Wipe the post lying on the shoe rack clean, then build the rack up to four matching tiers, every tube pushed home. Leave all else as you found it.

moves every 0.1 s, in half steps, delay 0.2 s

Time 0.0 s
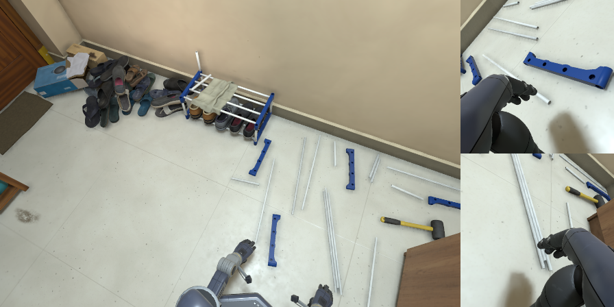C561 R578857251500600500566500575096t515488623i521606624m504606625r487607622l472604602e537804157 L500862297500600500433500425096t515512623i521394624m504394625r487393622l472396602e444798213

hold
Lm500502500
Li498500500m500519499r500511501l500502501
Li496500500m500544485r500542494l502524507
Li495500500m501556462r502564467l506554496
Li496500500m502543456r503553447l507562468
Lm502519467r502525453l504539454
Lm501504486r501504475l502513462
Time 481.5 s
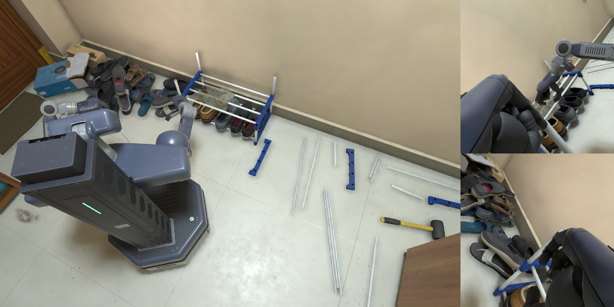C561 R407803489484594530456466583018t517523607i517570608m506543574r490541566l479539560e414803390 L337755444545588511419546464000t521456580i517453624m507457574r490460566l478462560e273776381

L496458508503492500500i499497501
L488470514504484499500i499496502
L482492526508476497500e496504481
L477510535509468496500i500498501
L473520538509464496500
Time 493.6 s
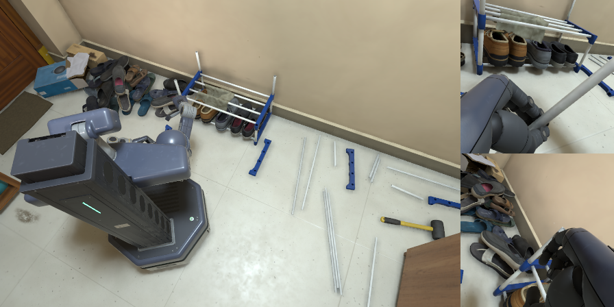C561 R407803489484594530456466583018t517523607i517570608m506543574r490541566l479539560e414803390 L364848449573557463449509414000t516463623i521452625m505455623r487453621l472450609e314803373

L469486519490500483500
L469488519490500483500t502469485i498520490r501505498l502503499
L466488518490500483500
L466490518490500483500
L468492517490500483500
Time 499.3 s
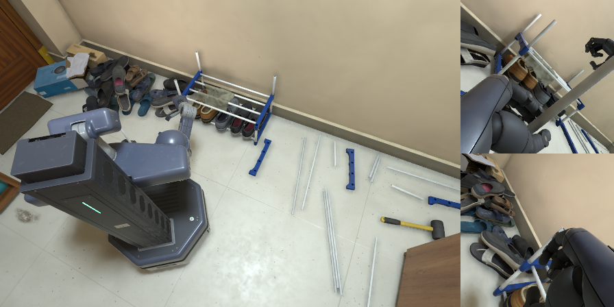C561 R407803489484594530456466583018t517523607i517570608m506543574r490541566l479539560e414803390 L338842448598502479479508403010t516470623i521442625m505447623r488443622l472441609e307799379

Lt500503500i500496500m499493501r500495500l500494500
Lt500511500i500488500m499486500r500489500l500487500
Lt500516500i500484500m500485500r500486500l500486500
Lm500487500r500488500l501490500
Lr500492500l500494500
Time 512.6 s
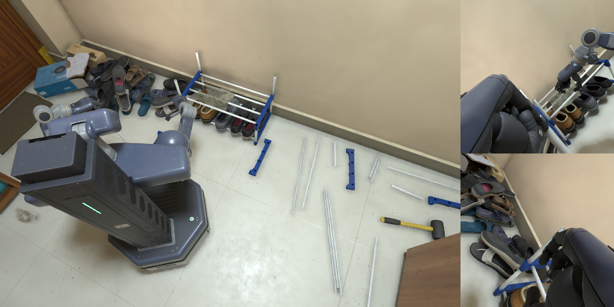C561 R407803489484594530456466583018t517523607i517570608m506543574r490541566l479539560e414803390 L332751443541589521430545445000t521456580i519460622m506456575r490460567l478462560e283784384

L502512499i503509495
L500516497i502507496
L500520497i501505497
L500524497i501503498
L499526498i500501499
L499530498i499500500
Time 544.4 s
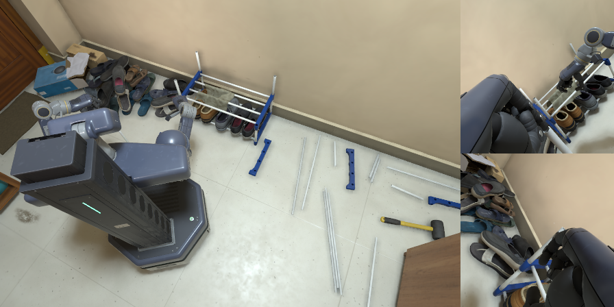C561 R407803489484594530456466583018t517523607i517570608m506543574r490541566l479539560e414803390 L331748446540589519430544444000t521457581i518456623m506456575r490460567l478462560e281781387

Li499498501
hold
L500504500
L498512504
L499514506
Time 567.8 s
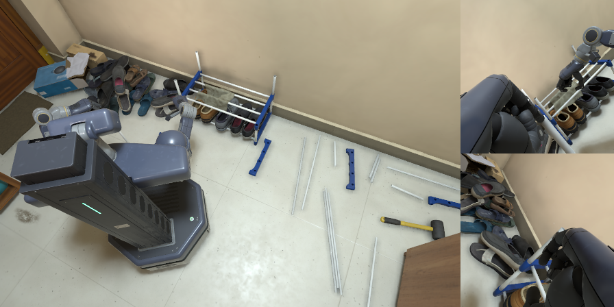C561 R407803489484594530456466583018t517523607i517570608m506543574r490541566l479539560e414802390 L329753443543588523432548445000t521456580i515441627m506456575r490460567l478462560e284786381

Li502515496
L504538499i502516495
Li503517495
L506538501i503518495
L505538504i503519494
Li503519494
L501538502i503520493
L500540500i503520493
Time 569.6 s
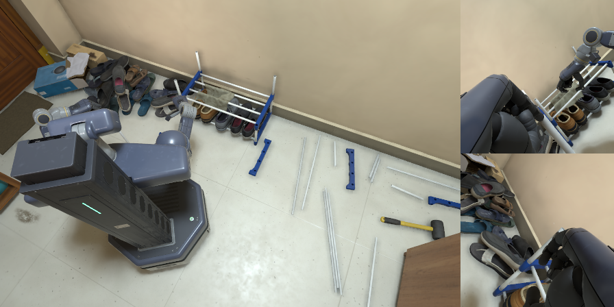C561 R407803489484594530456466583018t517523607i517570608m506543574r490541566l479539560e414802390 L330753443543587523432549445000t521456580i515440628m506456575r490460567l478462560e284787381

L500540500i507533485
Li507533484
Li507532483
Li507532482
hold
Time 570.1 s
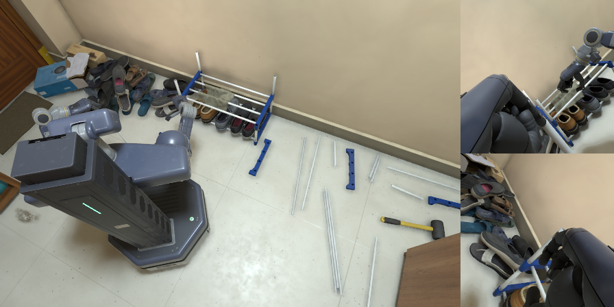C561 R407803489483594530456466583018t517523607i517570608m506543574r490541566l479539560e414802390 L329752443543587523432548445000t521456580i517449625m506456575r490460567l478462560e284786381

hold
hold
Li505522484
Li504514490
L505550506i502509494
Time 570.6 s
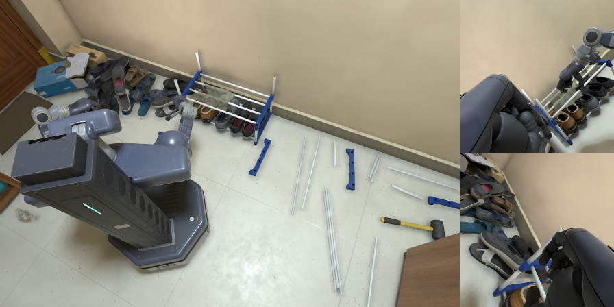C561 R407803489483594530456466583018t517523607i517570608m506543574r490541566l479539560e414802390 L329751443542588522431547444000t521458581i521471614m506456575r490460567l478462560e283785382

L506548508i501503500
L506546508i501503501
L506546508i499498504
Li499497504
Li498491506
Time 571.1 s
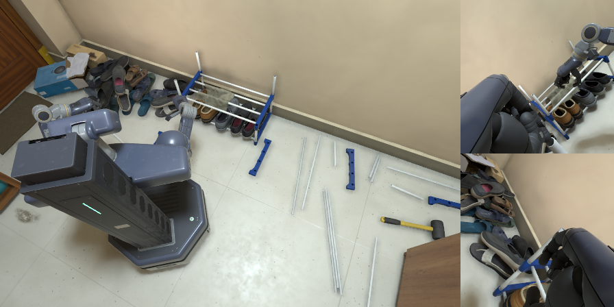C561 R407803489483594530456466583018t517523607i517570608m506543574r490541566l479539560e414803390 L330751443539590520430543443000t521458581i522473613m506456575r490460567l478462560e282783384

Lt500499499i498490506
Li497487508
Lt500499499i498491505
Lt500498499i498490505
Li500499500
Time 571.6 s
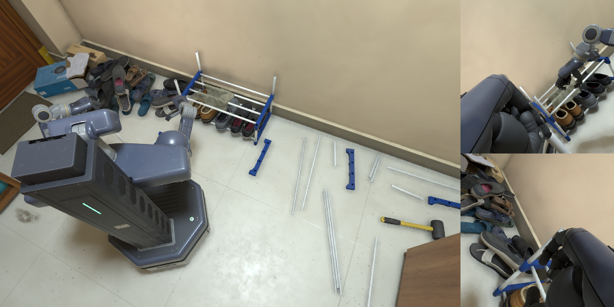C561 R407803489483594530456466583018t517523607i517570608m506543574r490541566l479539560e414802390 L330751444540589520430544444000t521457581i519462620m506456575r490460567l478462560e282783384

L506542501
L507538502i503518495
L506536505i503522494
L506536505i504525493
L506536505i504527492
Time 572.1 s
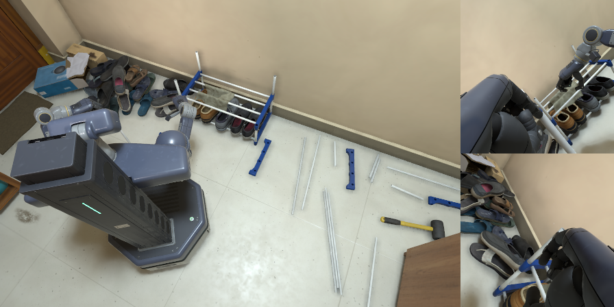C561 R407803489484594530456466583018t517523607i517570608m506543574r490541566l479539560e414803390 L330753444543588523431548445000t521456580i515434628m506456575r490460567l478462560e284786382

Li505529491
Li505530490
Li505529490
hold
Li501526491
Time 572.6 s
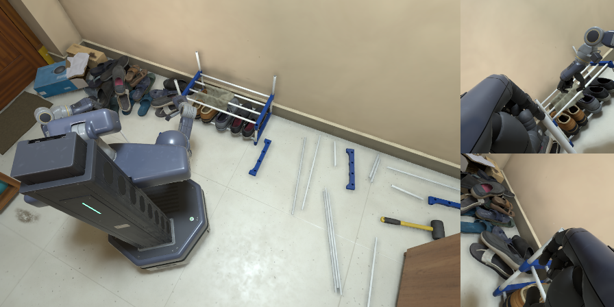C561 R407802489484594530456466583018t517523607i517570608m506543574r490541566l479539560e414802390 L331753445543587523432549445000t521456580i518439628m506456575r490460567l478462560e285786382

L504536502
L505532504i502524491
L506526505i498520492
L506522505i497521492
L505518504i498517493
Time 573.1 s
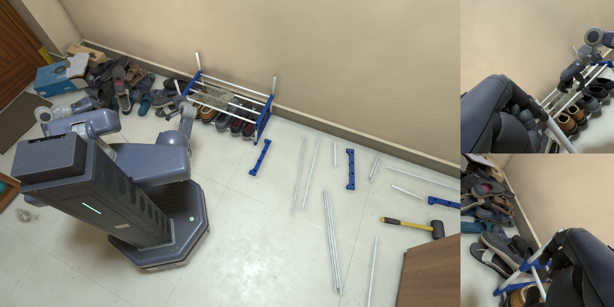C561 R407803489484594530456466583018t517523607i517570608m506543574r490541566l479539560e414803390 L331752445543587522432548445000t521456580i522444627m506456575r490460567l478462560e284786383

L505514504
L504508502i503515493
L504500502i502512494
L503492500
L502482499e486482508
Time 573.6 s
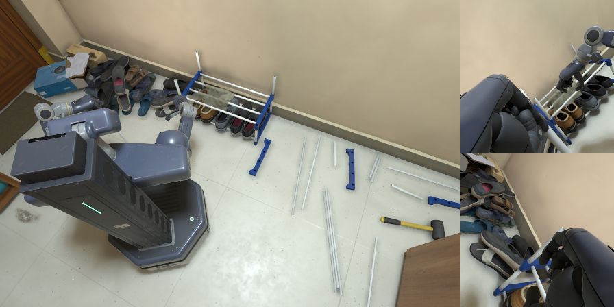C561 R407803489484594530456466583018t517523607i517570608m506543574r490541566l479539560e414803390 L332751446541589520430545444000t521456580i519459621m506456575r490460567l478462560e283783385

L503480498i498492504
Li498489506
hold
L499500498i499495502
hold
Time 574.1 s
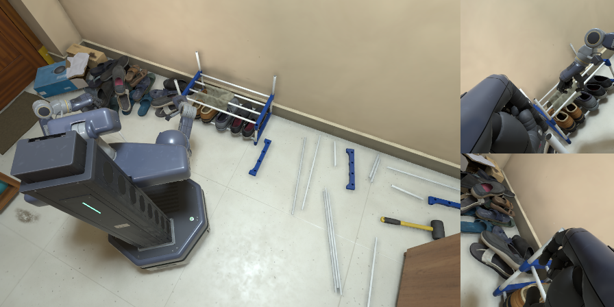C561 R407803489484594530456466583018t517523607i517570608m506543574r490541566l479539560e414803390 L332748446540589519430544444000t521456580i518455623m506456575r490460567l478462560e280780388

R494510499500496500500
R486520498499490498500
R472536496499480496500
R461552495498470494500
R454562492498466494500
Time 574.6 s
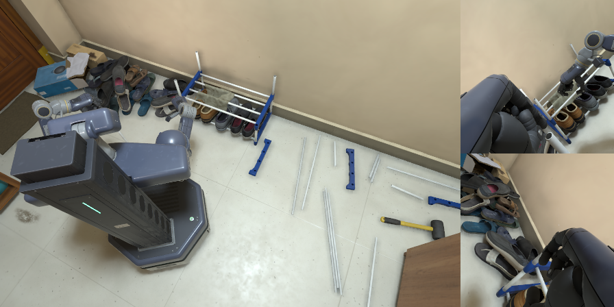C561 R405806489483594528451467581018t517523607i517570608m506543574r490541566l479539560e415803390 L332748446540589519430544444000t521456580i517453624m506456575r490460567l478462560e280780387

R452566489498464494500
R451572482498464494500 L502500499
R453574478499464496500
R453578471500462497500
R453580465500462500500
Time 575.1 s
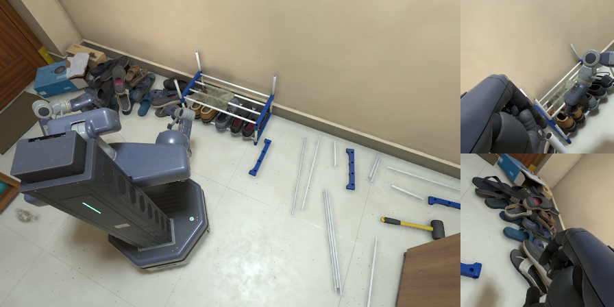C561 R392824485481596520425472560018t517523607i517570608m506543574r490541566l479539560e416803389 L332748446540589519430544444000t521456580i517453624m506456575r490460567l478462560e280780387

R457582460500464503500
R461584455498466504500
R463584448498468504500e499500496
R465582444499470506500
R470578440499472506500
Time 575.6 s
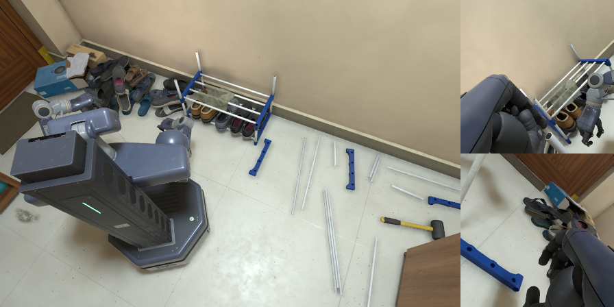C561 R379847474474596512409472531018t517523607i517570608m506543574r490541566l479539560e418804388 L332748446540589519430544444000t521456580i517453624m506456575r490460567l478462560e280780387

R477576440499474506500
R483560448499480506500
R489542463499486506500
R493522480
R497506492
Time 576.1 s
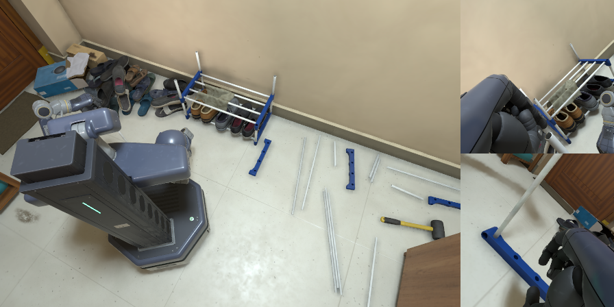C561 R372867459468595504406467510018t517523607i517570608m506543574r490541566l479539560e419804386 L332748446540589519430544444000t521456580i517453624m506456575r490460567l478462560e280780387

R500500497
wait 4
R500498500
hold
R502498499
hold
hold
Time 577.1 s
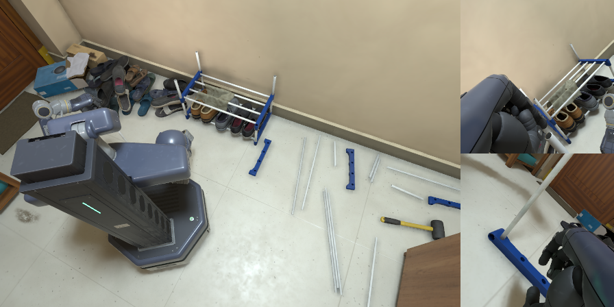C561 R372868457467594503406467508018t517523607i517570608m506543574r490541566l479539560e419804386 L332748446540589519430544444000t521456580i517453624m506456575r490460567l478462560e280780387

L493502500
L481504502
L472506503
L472508503
L481512502
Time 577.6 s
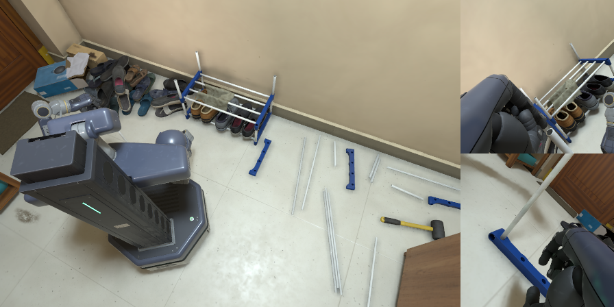C561 R372868457467594503406467508018t517523607i517570608m506543574r490541566l479539560e419804386 L330749447540589519430544444000t521456580i517453624m506456575r490460567l478462560e280780387

L490518500
L497520500
L502516499
L509508498
L513502498
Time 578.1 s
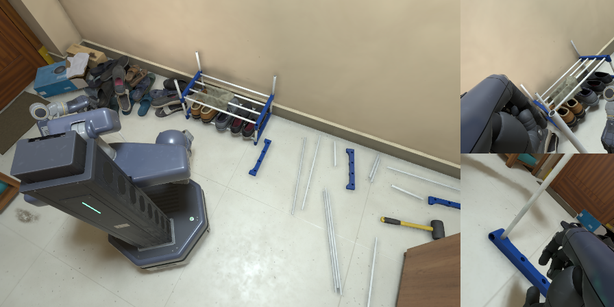C561 R372868457467594503406467508018t517523607i517570608m506543574r490541566l479539560e419804386 L325753447541589519430544444000t521456580i517453624m506456575r490460567l478462560e281783384

L513500498
L512498496
L512498496
L510498497
hold
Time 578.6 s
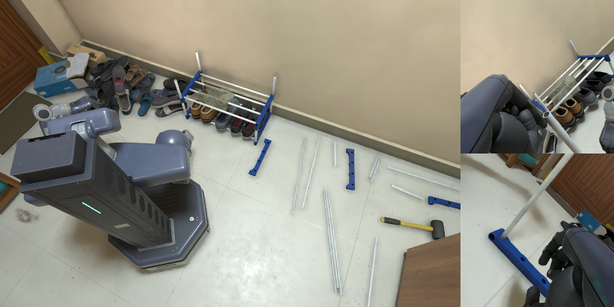C561 R372868457467594503406467508018t517523607i517570608m506543574r490541566l479539560e419804386 L328754447540589519430544444000t521456580i517453624m506456575r490460567l478462560e283784384

hold
L496498501
L488494501
L490484500
L502476499
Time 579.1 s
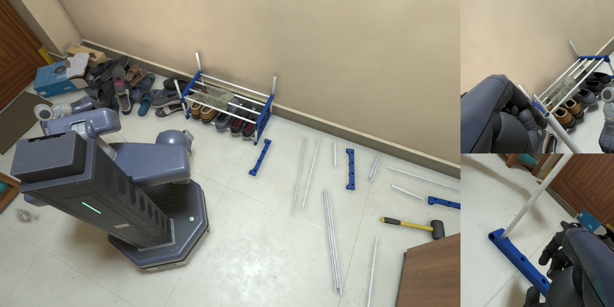C561 R372868457467594503406467508018t517523607i517570608m506543574r490541566l479539560e419804386 L329754447540589519430544444000t521456580i517453624m506456575r490460567l478462560e283784384

L522474496
L535476493
L525486493
L510496497
hold
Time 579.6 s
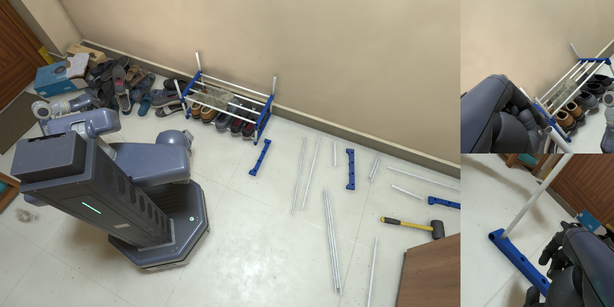C561 R372868457467594503406467508018t517523607i517570608m506543574r490541566l479539560e419804386 L331748446540589519430544444000t521456580i517453624m506456575r490460567l478462560e281781387

hold
hold
Rt513507503i500507503m500500506r500499501
Rt536525500i500531509m499510532r499500517l500499504
Rt548544489i504556501m497553551r496527548l496507529
Rt537557475i507558490m498597530r491578546l488541544
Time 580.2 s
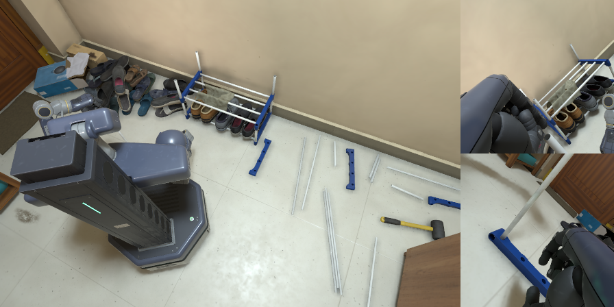C561 R372868457467594503406467508018t519524607i517571609m506543575r490541567l479539560e419804386 L332748446540589519430544444000t521456580i517453624m506456575r490460567l478462560e281780388

Rt508559466i509542481m500599496r493598517l477575526
Rt491542472i507516489r496576488l482572501
Rt489521486i504506494m501513491r500534482l492539489
Rt493502502i498491509m500493506r500511491l498512492
Rt497485512i491462525m499454520r501481512l500496503
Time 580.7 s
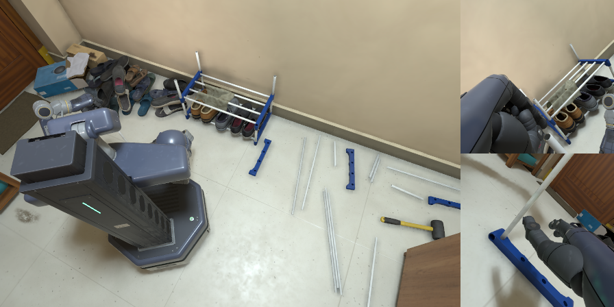C561 R372868457467594503406467508032t565597577i525640601m504647608r482632609l459604599e419804386 L332748446540589519430544444000t521456580i517453624m506456575r490460567l478462560e281780388

Rt488470514i491430528m500413500r504429514l507467512
Rt477459508i495421515m502408464r507403481l517431495
Rt468457495i499442501m502441454r506424454l518433469
Rt475469492r504467452l508458457
Rt486483495i500496499l504488471
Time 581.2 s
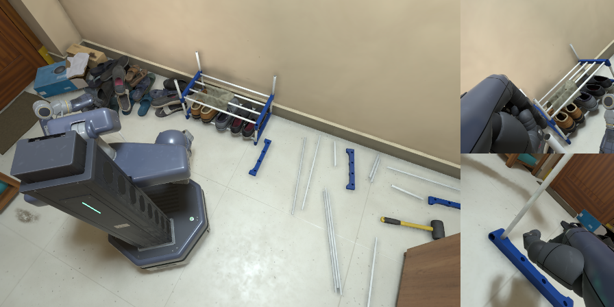C561 R372868457467594503406467508000t547577588i517577629m504562612r486573616l470581604e419804386 L332748446540589519430544444000t521456580i517453624m506456575r490460567l478462560e281780388

Rt494494498i500501500m500499494r500500492l504499489
Rt498498499i500498499m500500495r500500497l501500496
R500498500t498498499i500498499e497506500 L502496499e491498502
Ri500498500e498516497 Le488500507
Ri500500501e504526495 Le487504512
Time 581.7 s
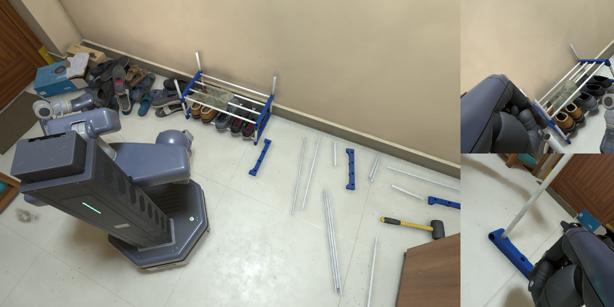C561 R372868457467594503406467508000t524545582i517549625m506543576r490540567l477538561e419804386 L332748446540589519430544444000t521456580i517453624m506456575r490460567l478462560e281780388

Re505528494 L500498500e488506514
Re502524496 L500500500e491506512
R500500500 Le495504506
hold
hold
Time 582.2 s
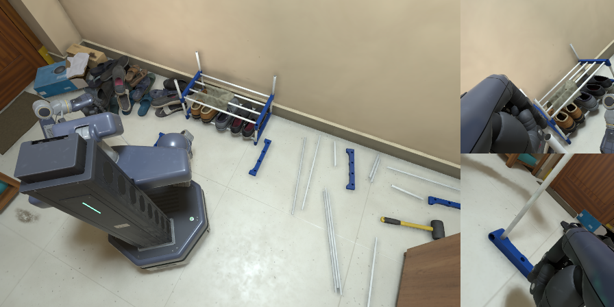C561 R372868457467594503406467508000t522544581i517547624m506544575r490540567l478539560e420811384 L332748446540589519430544444000t521456580i517453624m506456575r490460567l478462560e278781391

hold
hold
hold
Re510502503
hold
Re517502502
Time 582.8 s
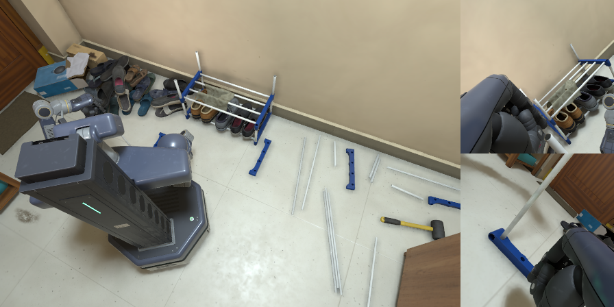C561 R372868457467594503406467508000t522544581i517547624m506544575r490540567l478539560e420811384 L332748446540589519430544444000t521456580i517453624m506456575r490460567l478462560e278781391

hold
R497498500e514502502
R484498505501504504500e512502503
R470500513502510509500
R449504519503518510500
